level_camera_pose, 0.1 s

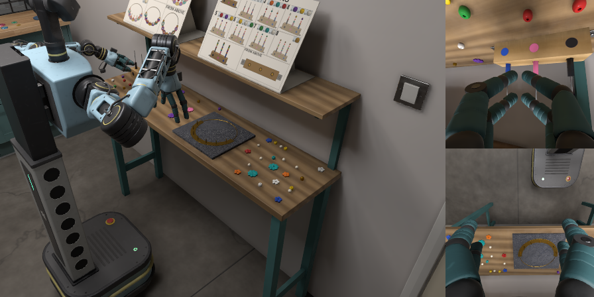R -173 635 1106, 0 100 0, -67 0 74, 112, tips 19 -66 131, 19 66 131, -19 66 131, -19 -66 131. L -471 793 1823, 77 56 32, -39 1 92, 4, tips 19 10 131, 19 -11 131, -19 -11 131, -19 10 131. Base. Camera 1706, 0 58 81, 100 -1 0
R457659527500600500433500574112t500500500i500500500m500500500r500500500 L382698706577556532461501592004t500500500i500500500m500500500r500500500 B500500500

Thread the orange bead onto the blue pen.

L381698706575556535465489593009t500504500i500497500m500497500r500504500
